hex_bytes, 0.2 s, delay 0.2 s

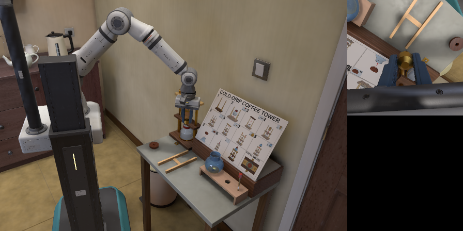R 82 679 1157, 0 100 0, -97 0 23, 24. Base. Camera 929, 1 49 87, 100 -3 0

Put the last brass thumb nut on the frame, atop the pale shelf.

69375469E7FE80D443DCD800800800
